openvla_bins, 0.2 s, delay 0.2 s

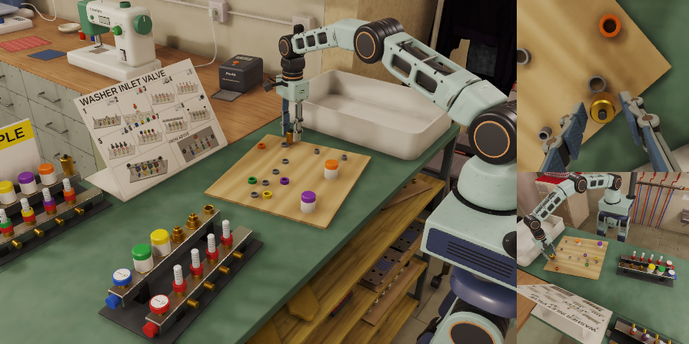R 106 -130 1585, 1 86 51, -56 -42 72, 46. Base. Camera 765, -1 -85 -52

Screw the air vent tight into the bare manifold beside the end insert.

128 128 128 128 128 128 11 128 128 128
